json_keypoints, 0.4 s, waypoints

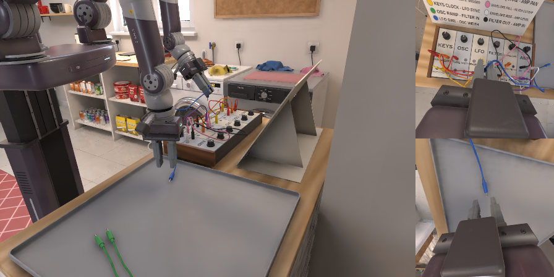R 433 -218 929, 0 0 -100, 100 1 0, 26. L 494 133 1031, 60 -26 -76, -40 -92 0, 10. Base. Camera 655 -825 1286, -16 89 -42, 99 16 -3
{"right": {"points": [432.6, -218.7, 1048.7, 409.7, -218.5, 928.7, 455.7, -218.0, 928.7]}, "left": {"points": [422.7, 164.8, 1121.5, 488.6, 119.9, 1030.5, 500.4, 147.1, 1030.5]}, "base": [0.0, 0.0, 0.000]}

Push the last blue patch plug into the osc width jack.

{"right": {"points": [435.5, -217.8, 1029.8, 418.2, -224.9, 910.0, 453.2, -223.9, 910.0]}, "left": {"points": [422.7, 164.9, 1121.5, 490.5, 124.5, 1030.5, 498.5, 142.8, 1030.5]}, "base": [-0.1, 0.1, 0.000]}
